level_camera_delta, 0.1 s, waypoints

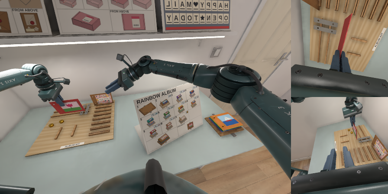R -173 259 376, -85 48 -20, -22 1 97, 21. L -489 389 418, -1 100 7, 21 7 -98, 4. Base. Head 4 39. Camera 558, 0 63 78, 100 0 0

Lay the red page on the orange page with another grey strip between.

R501500499500499500500 L551490411499500500496 B500500500 E500499
